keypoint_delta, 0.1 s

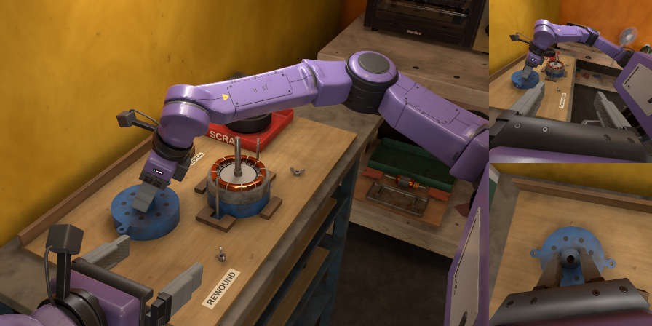R -175 616 750, -43 90 5, 12 0 99, 36. L -98 461 435, 44 28 85, 89 -3 -45, 94. Camera 682, 1 58 81, 100 -2 0

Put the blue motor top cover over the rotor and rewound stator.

R500480500501500510498500490
